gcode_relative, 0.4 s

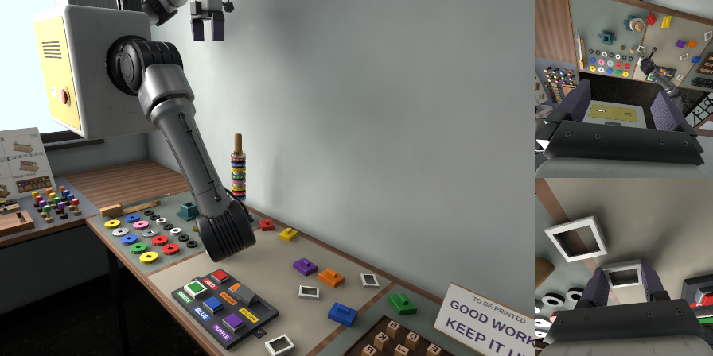R 218 -178 15, 0 0 -100, -11 -99 0, 50. L 340 0 638, 0 0 -100, 0 -100 0, 94. Base. Camera -303 -949 583, 65 68 -34, 73 -69 2

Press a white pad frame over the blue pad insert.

T1 G91 G1 X-6.0 Y-8.0 Z16.6 A0.0 B0.0 C0.3 S40.1
